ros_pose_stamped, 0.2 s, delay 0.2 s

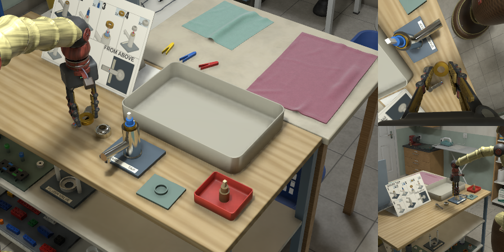R 524 253 147, 0 1 -100, -97 24 0, 42. Camera -201 -964 1299, 51 55 -66, 73 -69 -1
pose: {position: {x: 0.5241, y: 0.2534, z: 0.1470}, orientation: {x: -0.615, y: 0.789, z: 0.004, w: 0.002}}
gripper: {position: 0.0421}

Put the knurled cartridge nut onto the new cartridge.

pose: {position: {x: 0.5652, y: 0.2005, z: 0.2095}, orientation: {x: -0.730, y: 0.683, z: 0.002, w: 0.000}}
gripper: {position: 0.0330}
